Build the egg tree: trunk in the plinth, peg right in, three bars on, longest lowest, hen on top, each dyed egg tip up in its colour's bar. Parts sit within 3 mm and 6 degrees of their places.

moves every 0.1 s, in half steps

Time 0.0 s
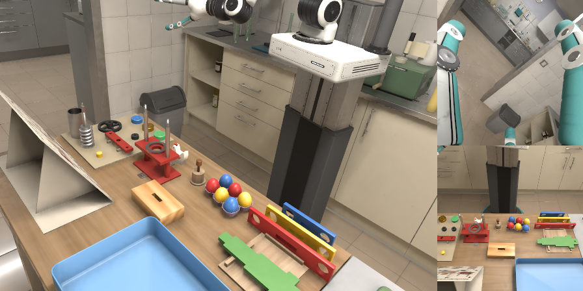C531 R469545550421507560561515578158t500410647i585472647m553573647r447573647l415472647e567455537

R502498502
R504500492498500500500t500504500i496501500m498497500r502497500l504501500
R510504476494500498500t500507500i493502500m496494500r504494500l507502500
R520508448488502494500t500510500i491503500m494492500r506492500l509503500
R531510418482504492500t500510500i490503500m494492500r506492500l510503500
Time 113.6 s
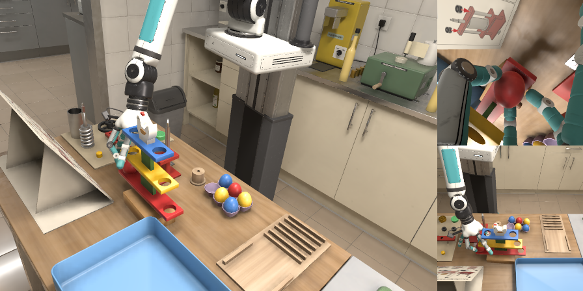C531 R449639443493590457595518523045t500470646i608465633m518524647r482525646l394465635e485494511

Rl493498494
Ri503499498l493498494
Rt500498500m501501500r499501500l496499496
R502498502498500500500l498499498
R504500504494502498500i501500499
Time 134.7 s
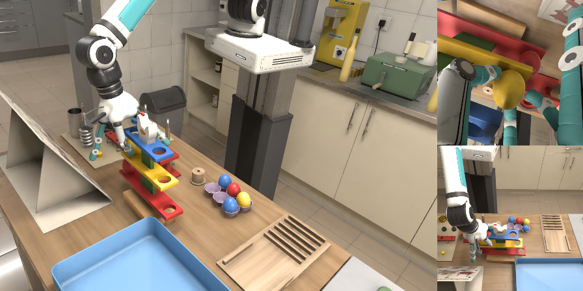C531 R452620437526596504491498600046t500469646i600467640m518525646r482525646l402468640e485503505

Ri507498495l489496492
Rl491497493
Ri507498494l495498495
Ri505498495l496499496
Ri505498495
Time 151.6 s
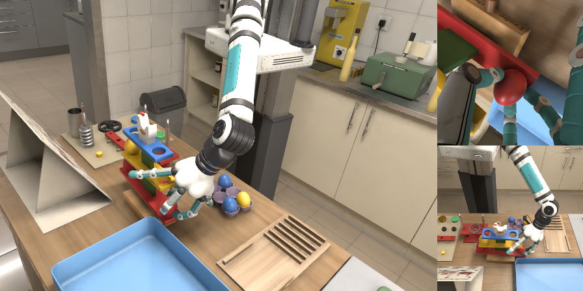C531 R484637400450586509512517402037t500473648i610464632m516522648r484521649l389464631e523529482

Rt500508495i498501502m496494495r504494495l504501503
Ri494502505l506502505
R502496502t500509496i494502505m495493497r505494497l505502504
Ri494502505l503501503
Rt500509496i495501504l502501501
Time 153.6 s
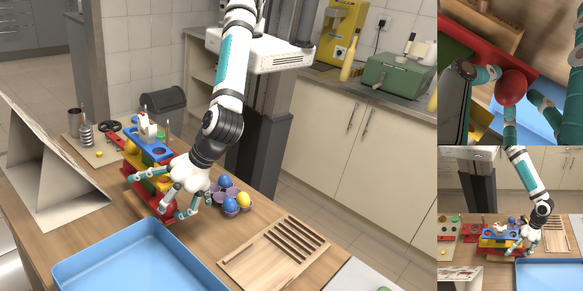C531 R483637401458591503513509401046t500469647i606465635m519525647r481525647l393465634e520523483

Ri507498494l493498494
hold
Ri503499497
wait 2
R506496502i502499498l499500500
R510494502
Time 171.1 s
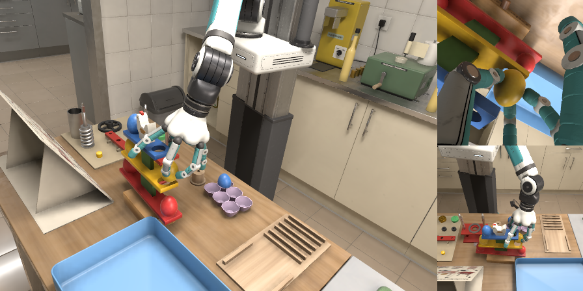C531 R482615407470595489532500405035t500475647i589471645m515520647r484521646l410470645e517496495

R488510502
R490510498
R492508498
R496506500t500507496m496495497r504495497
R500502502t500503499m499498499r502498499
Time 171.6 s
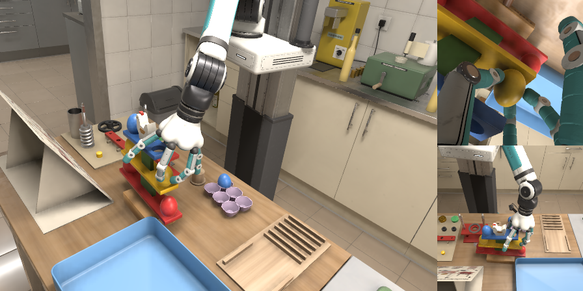C531 R479618406470595489531499405036t500475646i589471645m515521647r484521647l410470645e515499494

Rt500499500m501500500r499500500
hold
Rt500499500m500501500r499501500
Rt500499500m501501500
Rt500497500m502503500r499503500
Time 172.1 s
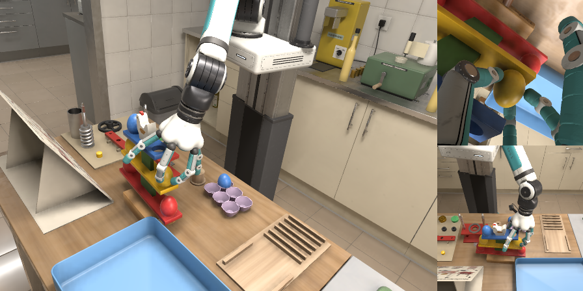C531 R480618406470595489531500405039t500473647i589471645m516522647r483523647l410470645e515499494

Rt500496500r498503500
Rt500498500r499502500
Rt500499500i511496494l490497494
Ri516495490l484495490
Ri516495489l483495489
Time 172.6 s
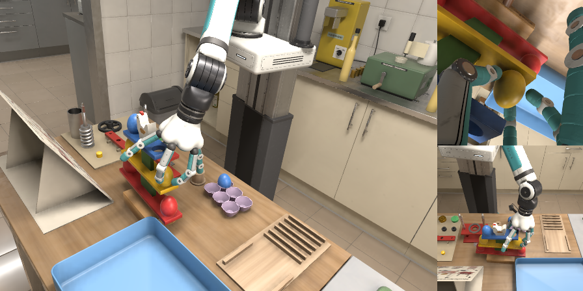C531 R479618406470595490531500405045t500470647i597468641m518524647r481525647l403468641e515499494

Ri514496490l487496491
Ri509497492l491497493
Ri506498495l494498495
Ri503499497
Ri502499498
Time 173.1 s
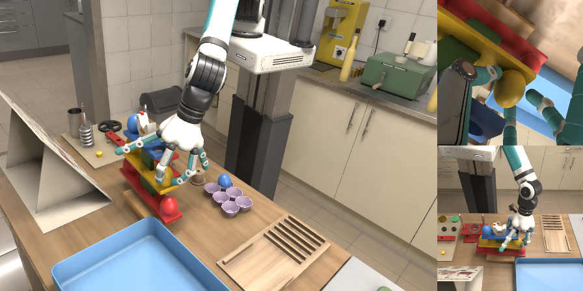C531 R479618406470595490531500405045t500470647i612464630m518524647r481525647l388463630e515499494

hold
R502496504
R504494504
R508488504
R510484504
R512482506
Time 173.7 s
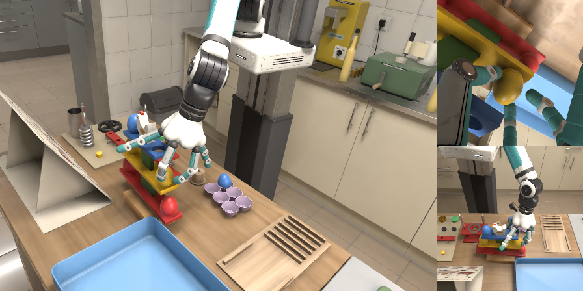C531 R481617406470595490531500405045t500470647i612464629m518524647r481525647l388463630e516497495

R510482506
R510480508500498500500
R510480510502496502500
R516478514504490508500
R524476518506482512500
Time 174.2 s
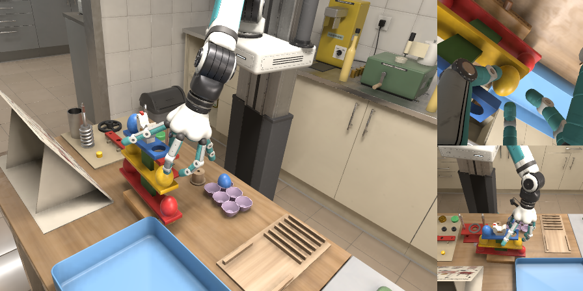C531 R484612408468594490535502406045t500470647i612464629m518524647r481525647l388463630e518494497

R538476530510476516500
R548476542512472518500
R558484553512474516500
R561496561512480510500
R559514565510490502500
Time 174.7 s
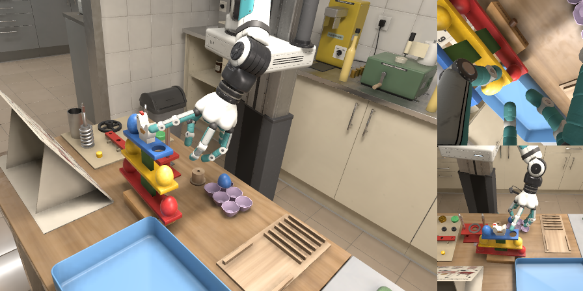C531 R495608417458590490553515416045t500470647i612464629m518524647r481525647l388463630e527485503

R553530566508498494500
R549548568506508484500
R545564570504516476500
R543576572502526472500
R541582572502532470500
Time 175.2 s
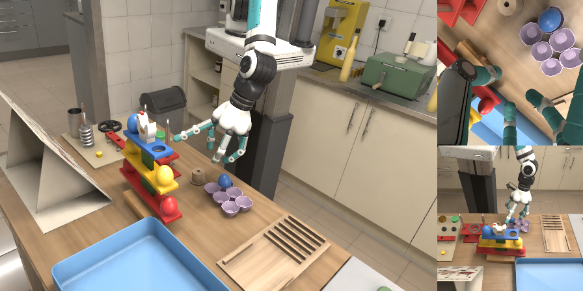C531 R510622437471596498548512413045t500470647i612463629m518524647r481525647l388463630e529484504

R535582566502532470500
R529576558500530474500
R518558542500524482500
R510538526502516490500
R504518512
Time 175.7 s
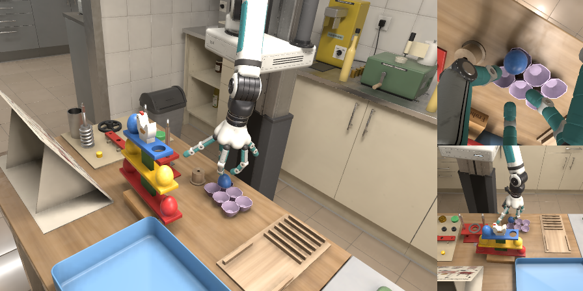C531 R518640449490599503527506404045t500470647i612463629m518524647r481525647l388463630e527490499

R502504506500502498500
hold
hold
R502506502500498500500
R504516504
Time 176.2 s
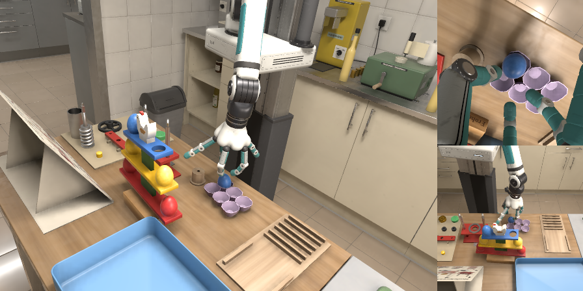C531 R518642450491600503527506404045t500470647i612463629m518524647r481525647l388463630e526490498

R506528506500496500500
R506538506500496500500
R506542508500496500500
R508540508498496500500
R506530508498496500500
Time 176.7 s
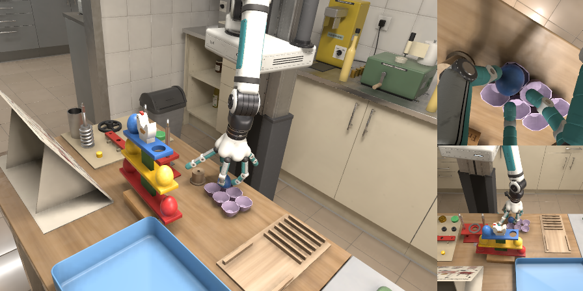C531 R519651451491600503530506405045t500470647i612463629m518524647r481525647l388463630e527497493

R504520506t500502500m498498500r502498500
R502512504500498500500t500506500m496495500r504495500
Rt500509500m494492500r505493500
Rt500510500m496495500r506491500
Rt500502499m499498499r502498499
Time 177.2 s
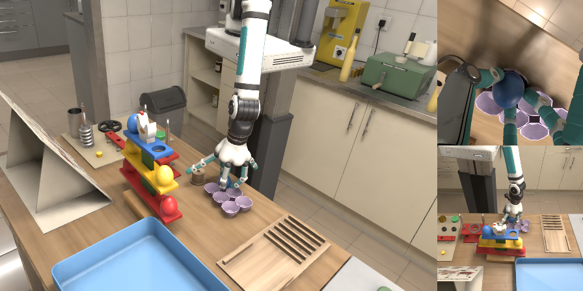C531 R520655451491600503532506405037t500474648i612463629m515521648r484523648l388463630e527500492

R500498502t500505496i498500502m497495496r503495496l501500501
R500494502t500509494i496501504m495492495r505492494l504501503
R500482502t500512494i494502505m494492495r506491495l507502506
R498470502i494502505
R492462496500506502500i494502505l506502505
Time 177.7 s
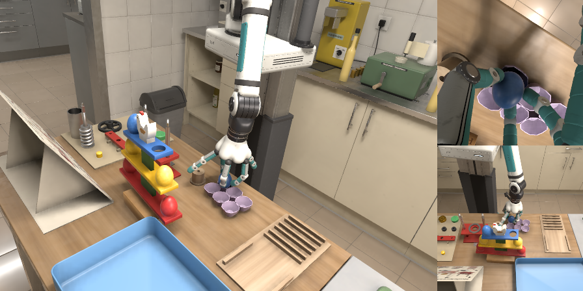C531 R520652451491600503532506405036t500474647i607465634m514520647r484522647l393465634e527497493

R486452488502512502500i494502505l506502505
R474440474502518504500t500511495i494502504l506502505
R462426462504526506500i494502504l506502504
R452414454504530506500i494502504l503501502
R448404448504534506500i494502504
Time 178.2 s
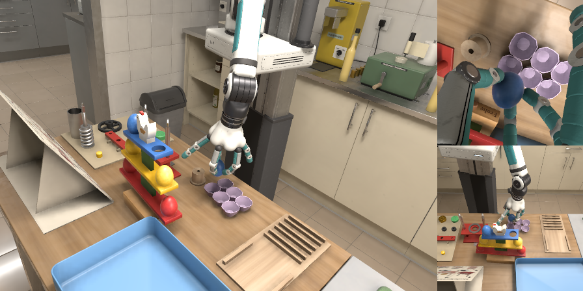C531 R513637444488599507515509402036t500474647i600467639m514520647r484522647l401468640e524490498

R446400446504536506500i493502504l502501501
R444400446504534508500
R444398446504532508500
R444398446502530506500i497501501l503501502
R442402447500528504500
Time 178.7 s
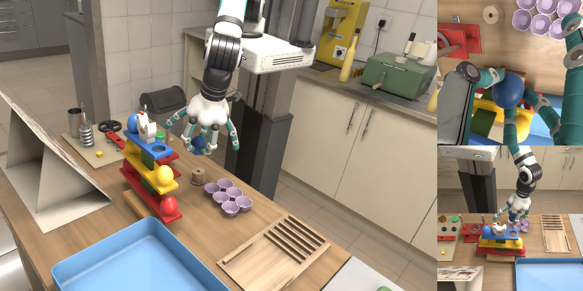C531 R496608428486598515481512403036t500474647i592470644m514520647r484522647l404469642e519487501

R442406447500524504500i497501501r505491496l503501502
R444416446500516502500
R446430448498506498500
R450454454496496492500
R454472462496488490500
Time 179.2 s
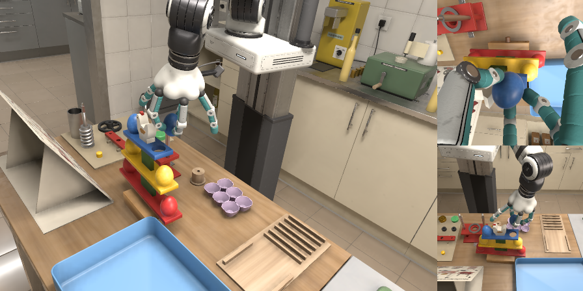C531 R482589415488598516470511405036t500474647i589471645m514520647r484522647l406470644e512494498

R464488472496484490500
R478498484494486492500
R490500496496492496500
hold
hold
